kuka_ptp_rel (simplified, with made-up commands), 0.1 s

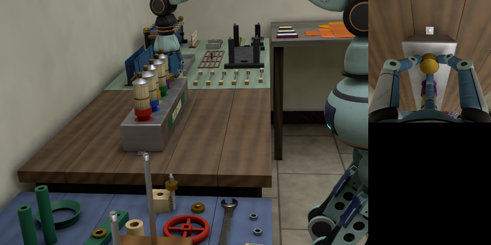R joints 18 52 61 2 60 -170, 605 -203 907, 0 0 -100, -87 48 0, 37, tips 0 -27 147, 22 13 146, -23 14 146. Torso joints 288. Base. Camera 252 1434 1352, 17 -92 -35, -98 -16 -6

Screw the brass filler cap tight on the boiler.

PTP_REL {A1 -0.03, A2 -0.04, A3 0.10, A4 -0.02, A5 -0.06, A6 6.28}
GRIP(21.9)
